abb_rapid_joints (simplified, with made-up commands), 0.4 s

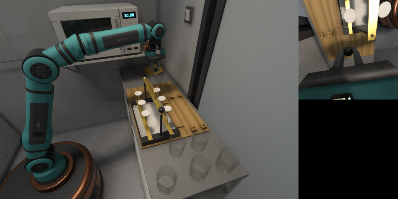R joints 5 20 67 0 93 -84, 852 -67 1027, -1 0 -100, -98 19 1, 27. Base. Camera 421 -724 1420, 39 67 -63, 85 -52 -3
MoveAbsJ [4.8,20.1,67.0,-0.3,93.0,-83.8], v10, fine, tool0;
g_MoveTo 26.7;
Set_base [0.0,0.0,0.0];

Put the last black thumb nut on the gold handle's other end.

MoveAbsJ [5.0,17.0,69.7,0.0,93.3,-121.6], v80, fine, tool0;
g_MoveTo 0.0;
